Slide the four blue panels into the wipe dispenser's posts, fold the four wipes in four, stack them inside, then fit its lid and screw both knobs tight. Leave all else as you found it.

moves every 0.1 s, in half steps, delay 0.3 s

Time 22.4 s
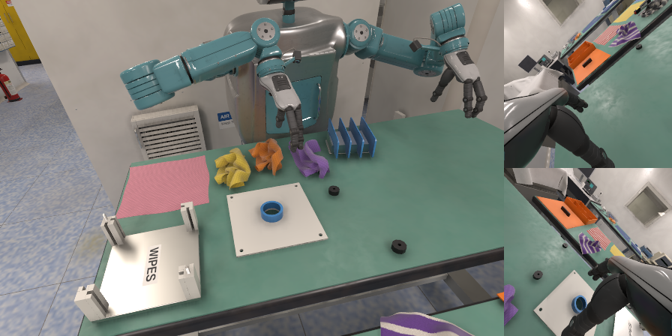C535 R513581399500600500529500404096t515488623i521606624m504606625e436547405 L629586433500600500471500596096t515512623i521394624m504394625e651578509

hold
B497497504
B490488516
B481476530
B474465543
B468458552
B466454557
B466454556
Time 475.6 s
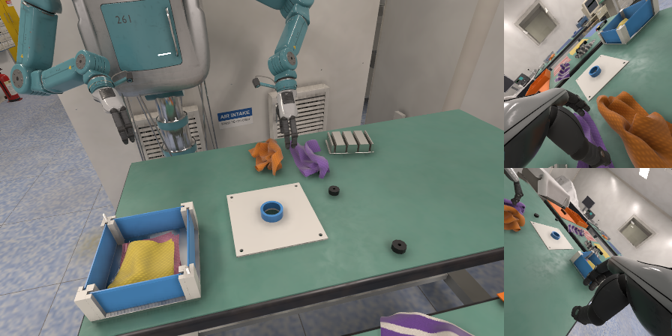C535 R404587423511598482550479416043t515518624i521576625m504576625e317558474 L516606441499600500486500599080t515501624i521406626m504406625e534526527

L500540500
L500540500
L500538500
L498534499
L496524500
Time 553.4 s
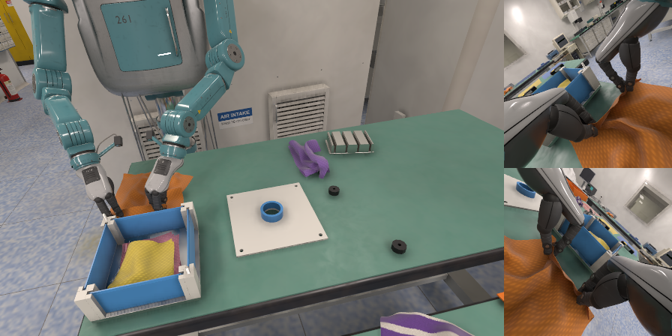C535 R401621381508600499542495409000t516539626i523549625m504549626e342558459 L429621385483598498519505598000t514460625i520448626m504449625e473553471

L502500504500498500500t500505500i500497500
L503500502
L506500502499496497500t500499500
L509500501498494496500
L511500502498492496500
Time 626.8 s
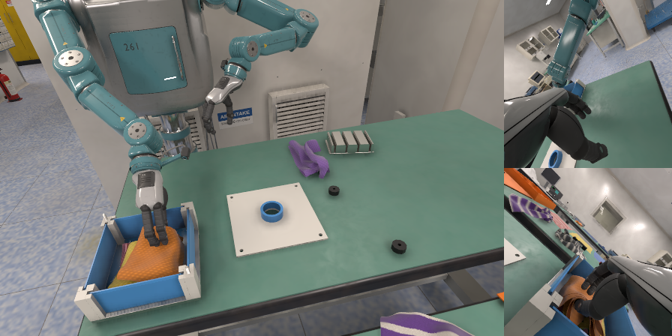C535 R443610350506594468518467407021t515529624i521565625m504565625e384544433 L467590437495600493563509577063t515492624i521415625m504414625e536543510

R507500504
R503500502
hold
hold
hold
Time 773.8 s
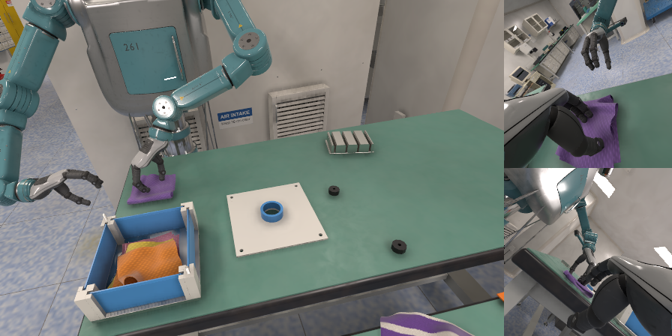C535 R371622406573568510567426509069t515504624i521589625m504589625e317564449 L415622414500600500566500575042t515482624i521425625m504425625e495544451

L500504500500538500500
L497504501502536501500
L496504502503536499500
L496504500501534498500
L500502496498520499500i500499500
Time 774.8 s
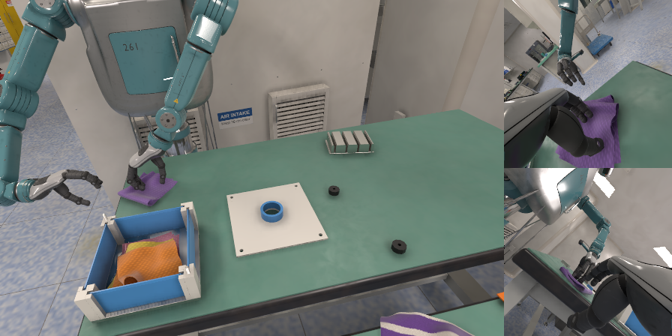C535 R371622406573567510567426509069t515504624i521589625m504589625e317564449 L414622414500600500596500529042t515482624i521425625m504425625e475516437

L497502501500504500500e496504500
L497502501500508500500t501501500e497504501
L496502500500512500500e497506501
L496502500500514500500e497508501
L494502501502518501500i501500500e493508500
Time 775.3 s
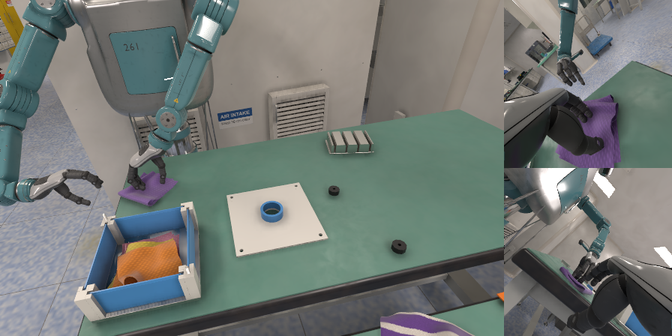C535 R371622406573568510567426509069t515504624i521589625m504589625e317564449 L414622414500600500596500528041t515481625i521425625m504425625e475516437

L496502500502522501500e493508500
L496502500500524500500t499499500
R500500500 L493502500500524500500e488510500
L493502500500526500500
L493502500500526500500e492516502
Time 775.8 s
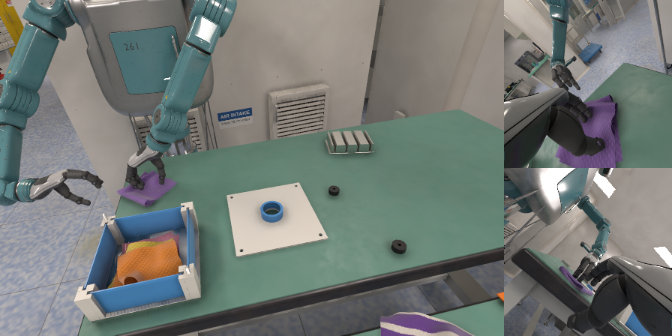C535 R371622406573568510567426509069t515504624i521589625m504589625e317564449 L413622414500600501599500513043t516482625i521425625m504425625e474517437

L491502499500526500500
L491502499500526500500e489520502
L488502500500526500500i499500500e491522503
L488502500500524500500e491524503
L488502500499526502500t499499499e488524504
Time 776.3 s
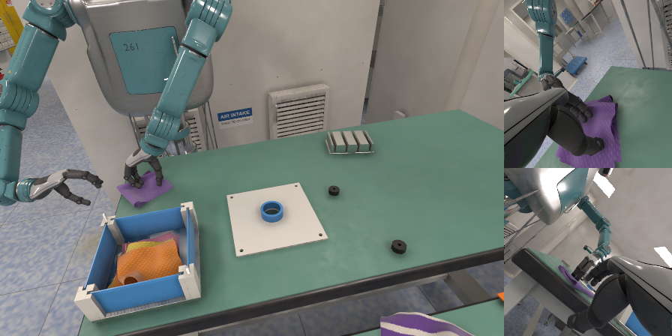C535 R371622406573568510567426509069t515504624i521589625m504589625e317564449 L412622414500600501600500490042t515482625i521425625m504425625e471520437

L488502500499526502500e485526505
L487502501502526501500e484528506
L486502500500526500500e478530508
L482502498500524500500i501500500e473530509
L478502498500524500500e466532512
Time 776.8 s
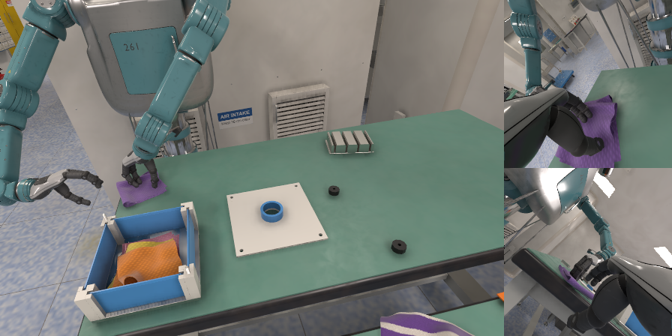C535 R371622406573568510567426509069t515504624i521589625m504589625e317564449 L409622414500600500594500467041t515481624i520425625m504425625e468525438

L475502498500524500500e461534513
L478502498499524502500t500500501e456532517
L479502499499522502500e455530518
L484502499500516500500t501500501e460526517
L488502500500510500500
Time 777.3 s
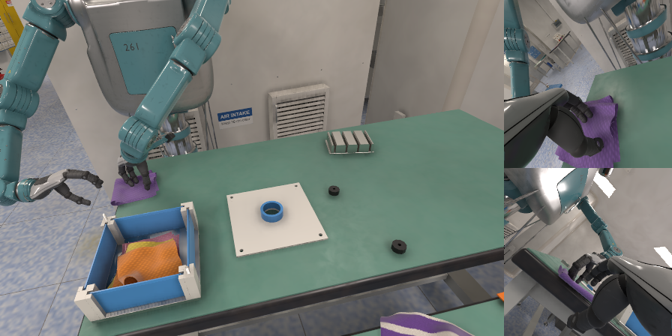C535 R371622406573568510567426509069t515504624i521589625m504589625e317564449 L405622413501600501585500447041t515481624i521426625m504425625e460533440

hold
hold
hold
hold
L496502500
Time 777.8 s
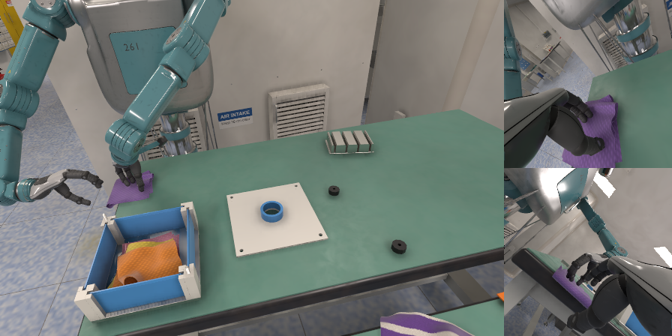C535 R371622406573568510567426509069t515504624i521589625m504589625e317564449 L401622413501600500577500436042t516482625i521425625m504425625e452538444

R499500502499500497500
R501500503 L493500500t499499499
R501500503 L491496499i499499500
R501500503 L493490500502498501500e508500498
L497482501500496500500e524492492
L501476498500496500500e531482489
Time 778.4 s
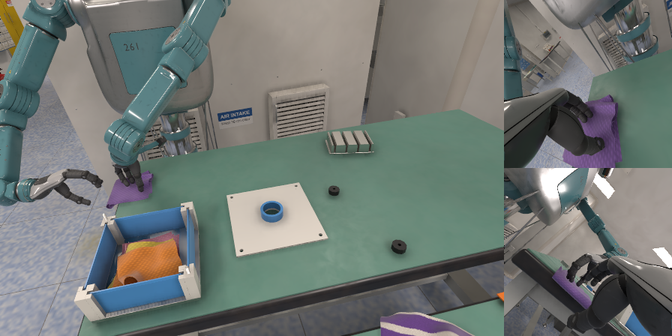C535 R371622407574567510566425509069t515504624i521589625m504589625e317564449 L401622413501600500577500436042t516482625i521425625m504425625e451538444

L503472499500496500500t500501500i501500500e535478487
R502502501 L508472503502490501500e550478485
R504500500 L517472504501484503500e565478487
R509500501 L527472506501476503500e582478491
R512502503499500497500 L534472510501470503500e591478495
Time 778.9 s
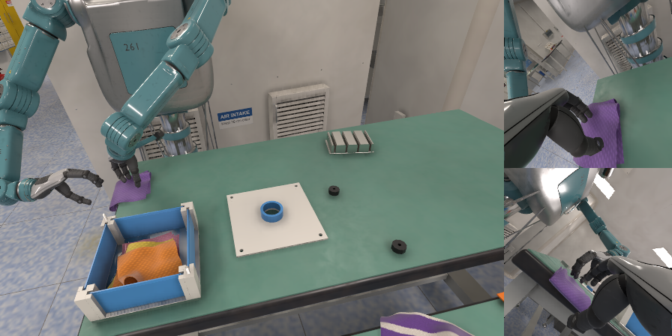C535 R371622407574567510566425509069t515504624i521589625m504589625e316564449 L400617413501600501579500439041t515481624i521425625m504425625e457535442

R512504503 L537472512501466503500e593474500
R512502503 L540470512501466503500
R512502503 L542472513502466504500
R515502503501500498500 L542476516502464504500
R516502501 L547478516502464501500
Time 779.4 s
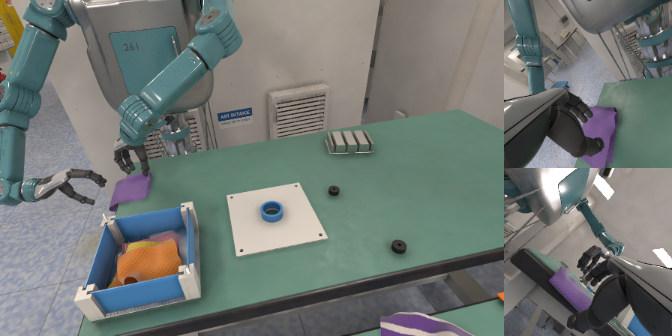C535 R373623408575566510565425509069t515504624i521589625m504589625e318565449 L407610415499600500591501458042t515481624i521425625m504425625e478529440

R518502502 L550480518502464501500
R520500506 L554482520501466503500
R520500506 L555482521501466503500
R519502503 L555482521501464503500
R521502504499500497500 L552484519501466503500
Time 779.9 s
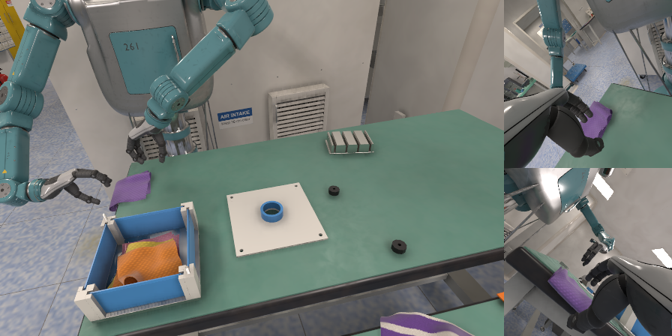C535 R377623408575565510564424509069t515504624i521589625m504589625e319565450 L419603419497600500599503490042t515482624i521425625m504425625e497517443

R517500504 L544486517500470500500
R513500501 L538488515500476500500
R512500503 L533490512502480501500
R512500503 L530492510502482501500e516482515
R509500501 L523494508500484500500e522492517
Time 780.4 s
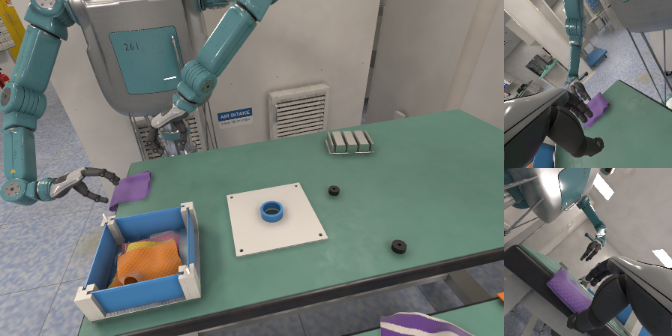C535 R383623409576564510564423509069t515504624i521589625m504589625e320567451 L433599424494600499598506521042t515482624i521425625m504425625e506501447

R504500500 L523494508498486499500e527500520
R504500500 L523494508500486500500e529500518
R508500503 L521496509500488500500e524502518
R508502503 L521496509500488500500e524502518
R509500501 L533492512500482500500e541502532
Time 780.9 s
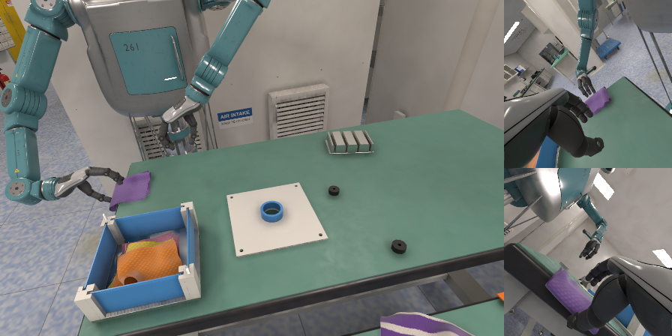C535 R385623410576564510564423509069t515504624i521589625m504589625e320567451 L440596426494600498593507536042t515482624i521425625m504425625e510496451

R513500501 L551488521500472500500e563508553
R517498504 L564486527500466500500e576516573
R517498504 L567486529499464502500e576518585
R515498503 L564486527499466502500e568520589
R515498503 L560486525500468500500e558520590
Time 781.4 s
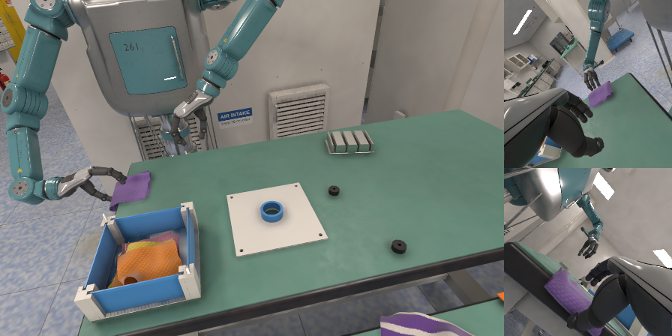C535 R388623410576564510564423509069t515504624i521589625m504589625e320568451 L448594429494600496586507551042t515482624i521425625m504425625e520497459

R512500503 L549490520500474500500e544520579
R508500503 L535492513500482500500e526514555
L519496508500490500500
hold
hold
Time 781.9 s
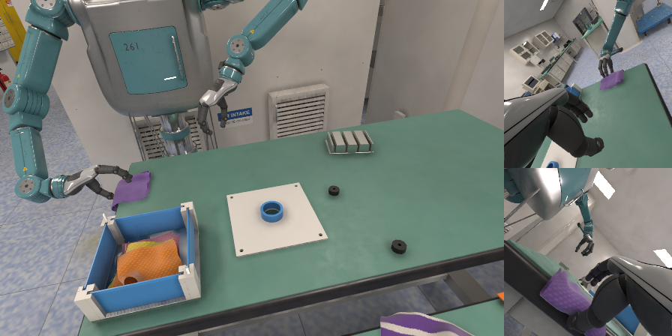C535 R392623411576564510564423509069t515504624i521589625m504589625e321568452 L465591436494600494567508574042t515482624i521425625m504425625e537502482

hold
L492502495500496500500t500505500i500496500m500495500
L479506489501490498500t500510500i500490500m500490500
L461510482501484498500e486542462
L446514477503478499500m500494500e478560450
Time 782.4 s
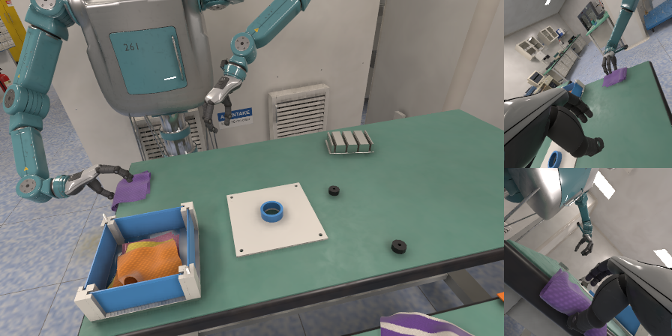C535 R392623411576564510564423509069t515504624i521589625m504589625e321568452 L467590437495600494563508577042t515482624i521425625m504425625e539503486

L433518471503472499500
L423518464501468498500
R500500500501500498500 L417520463501466498500
L417520466503466499500e411546409
L424520467503468499500e410540422
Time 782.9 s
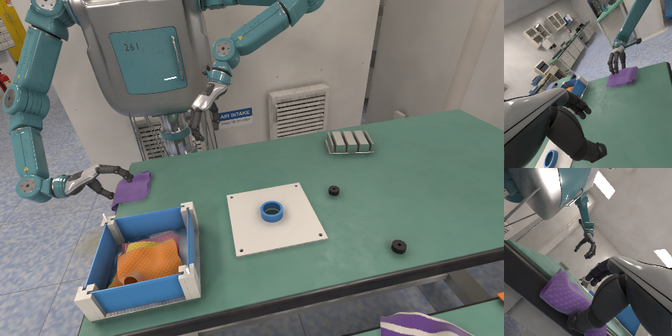C535 R392623411576564510564423509069t515504624i521589625m504589625e321568452 L456593432497600495550506587061t515491624i521415625m504415625e533514474

L429520470501470498500e410540437
L433522475501472498500e414542452
L436524478501472498500e421540463
L440524478502474501500e420536472
L441524481502474501500
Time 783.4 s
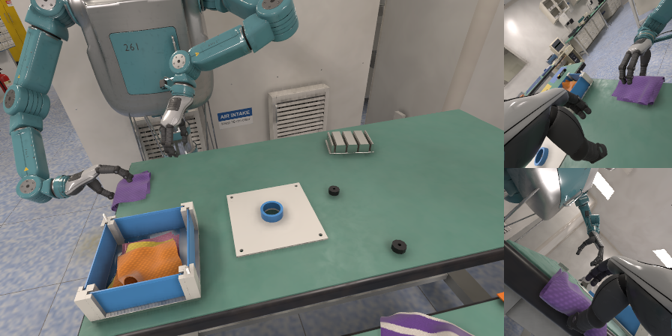C535 R392623411576564510563423509069t515504624i521589625m504589625e321568452 L435599423499600497522503598062t515491624i521415625m504415625e510526452

L444524480500476500500
L445524481501476498500
L453524484500480500500
L463526488500484500500
L472528492500490500500e460516500
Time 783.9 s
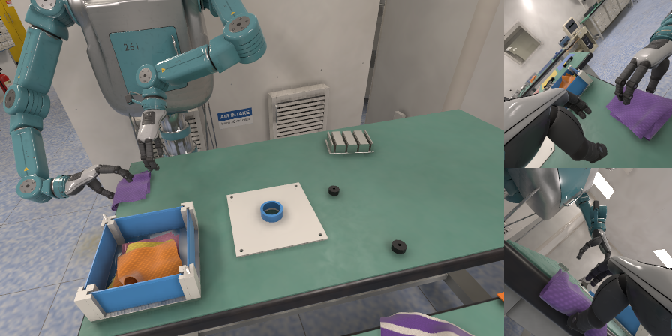C535 R392623411576564510563423509069t515504624i521589625m504589625e321568452 L419605418500600499498501600062t515491624i521415625m504415625e489536444

L480530494500494500500
L485530497500494500500
L487528499
L489526498499498502500
L492524497499498502500
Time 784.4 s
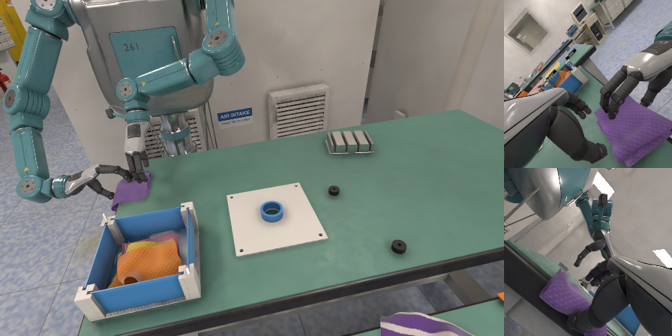C535 R392623411576564510563423509069t515504624i521589625m504589625e321568452 L410612414501600500484500599062t515491624i521415625m504415625e476542444

L496522500
L497518501
L500514500
L500512500
L500508500
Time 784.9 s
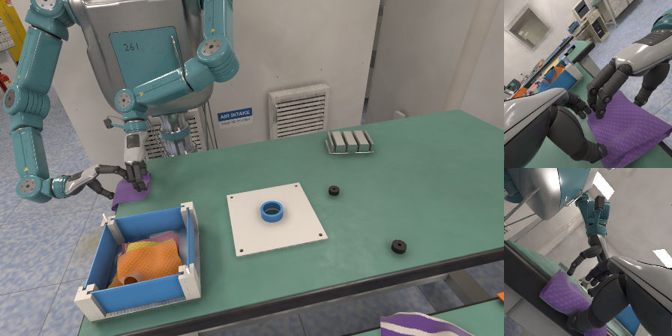C535 R392623411576564510563423509069t515504624i521589625m504589625e321568452 L407619414500600500481500598062t515491624i521415625m504415625e472547446

L498504499
L500502500
hold
L500502500t501501501
Li499500500
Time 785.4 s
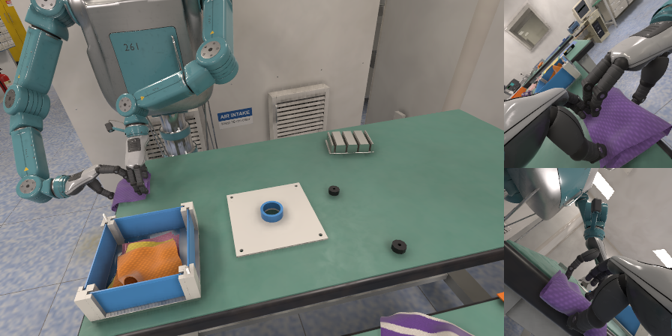C535 R392623411576564510563423509069t515504624i521589625m504589625e321568452 L407622414500600500481500598062t515491624i521415625m504415625e471548447

hold
R498500499
R497502498
R494504498 Lm499500501
R492504497 L502502501
R492506497 L503502502
R494506498 L506502502i501500501
R497506501 L509502501
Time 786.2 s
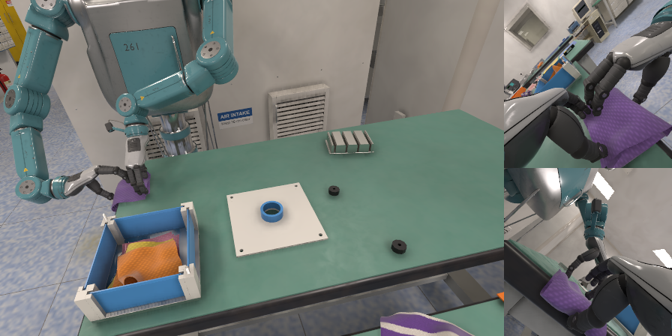C535 R391623411576564510563423509069t515504624i521589625m504589625e322568452 L407622414500600500482500598062t515492625i521415625m504415625e471548447

R500506500 L512502500t499500500
R503504499 L513504501i500499500m501501500
R506504499 L513504501t499496499i499502499m501502499
R507502500 L512502503t500492499i499505499m501504499
R508500503 L511502502t500491499i499506499m500504499
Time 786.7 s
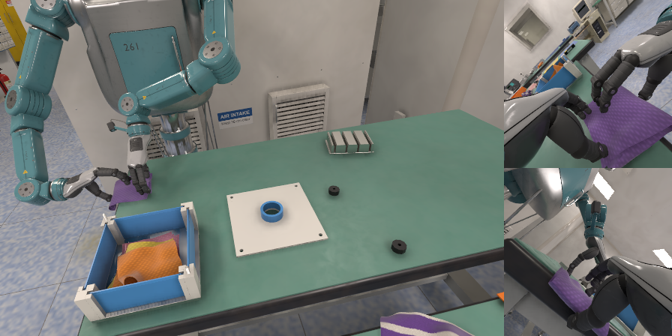C535 R390625411576564510563423509069t515504624i521589625m504589625e323569451 L409622414500600500482500598063t516492625i522415626m503415626e473548447

R506498502 L509502501i500505500m500505500
R504500500 L507502500i500504500m500504500
Lm500504500
hold
Lm500502500
